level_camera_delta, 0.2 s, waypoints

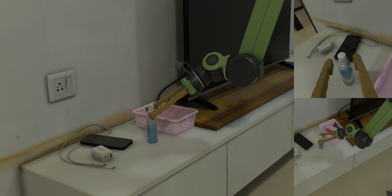R -2 454 1433, -84 53 -12, -14 0 99, 47. Camera 563, -1 27 96, 100 4 0

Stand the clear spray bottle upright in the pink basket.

R500500501500500500472
